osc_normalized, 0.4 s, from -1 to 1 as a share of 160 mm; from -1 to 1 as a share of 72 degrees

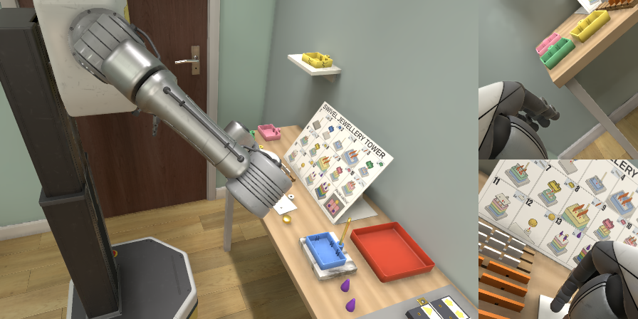R 511 -149 871, 8 1 -100, 98 -16 8, 5, tips 16 35 135, 17 65 135, 6 47 80, -11 43 71. L 246 310 833, 13 5 -99, -99 5 -13, 104, tips 9 10 133, 25 -112 135, 7 -113 135, -11 -113 131. Base. Camera 101 -895 1550, 31 75 -58, 94 -33 6

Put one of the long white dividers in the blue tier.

[0.455, 0.348, -0.010, -0.015, -0.023, 0.119, 0.93, 0.001, -0.006, 0.006, -0.008, 0.014, 0.006, 0.001, 0.000, 0.007, 0.000, 0.007, 0.000, 0.000, 0.002, -0.001, 0.000, 0.000, 0.000, -1.00, 0.000, 0.000, 0.000, 0.000, 0.000, 0.000, 0.000, 0.000, 0.000, 0.000, 0.000, 0.000, 0.000, 0.000, 0.000]
